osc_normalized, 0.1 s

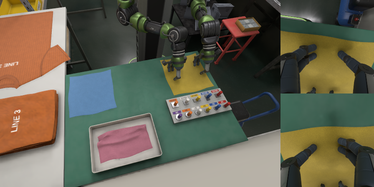R 434 -25 17, 1 0 -100, -100 -2 -1, 49, tips 0 -34 146, 12 33 146, -12 32 146. L 430 146 17, 0 0 -100, 100 4 0, 49, tips 0 34 145, 12 -33 146, -12 -32 146. Base. Camera 865 -331 707, -45 11 -89, 23 97 0

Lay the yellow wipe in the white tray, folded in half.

[0.000, 0.000, 0.000, 0.000, 0.000, 0.000, 0.52, 0.000, 0.000, 0.000, 0.000, 0.000, 0.000, 0.000, -0.006, -0.006, 0.000, 0.000, 0.000, 0.000, 0.000, 0.000, 0.49, 0.000, 0.000, 0.000, 0.000, 0.000, 0.000, 0.000, 0.000, 0.000, 0.000, 0.000, 0.000]
